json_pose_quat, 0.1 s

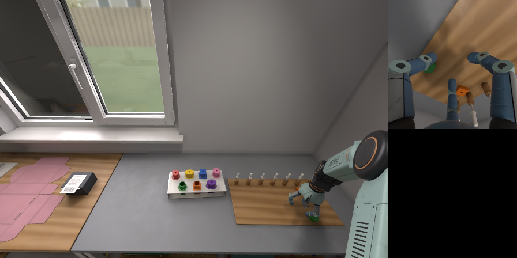R 440 -295 79, 0 1 -100, 98 20 0, 61, tips 0 -38 147, 33 19 146, -33 19 147. Base. Camera 57 214 799, 81 3 -58, 4 -100 0
{"arm": {"position": [0.440, -0.295, 0.079], "rotation": [0.002, -0.631, -0.776, -0.004], "gripper": 0.061, "thumb": [0.000, -0.038, 0.147], "index": [0.033, 0.019, 0.146], "middle": [-0.033, 0.019, 0.147]}, "base": [0.000, 0.000, 0.000]}

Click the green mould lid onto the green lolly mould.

{"arm": {"position": [0.424, -0.339, 0.065], "rotation": [0.004, -0.628, -0.778, -0.001], "index": [0.034, 0.019, 0.146], "middle": [-0.034, 0.019, 0.147]}}
